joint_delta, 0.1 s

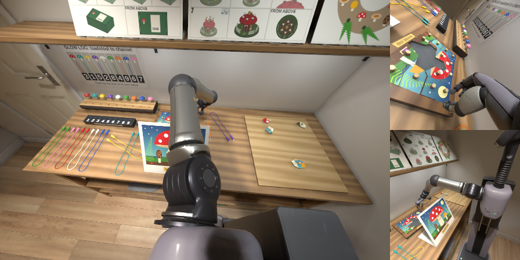R joints 133 69 -77 71 94 -60 -120, 114 -673 75, 2 1 -100, 87 -50 1, 9, tips 13 24 105, 13 55 106, 5 36 62, -8 34 55. Torso joints 837. Base. Head -85 52. Camera 56 -78 682, 5 -61 -79, -100 -9 0

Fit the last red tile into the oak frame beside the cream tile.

R492562461441555547597501t500499500i500501499m500500500r500500499
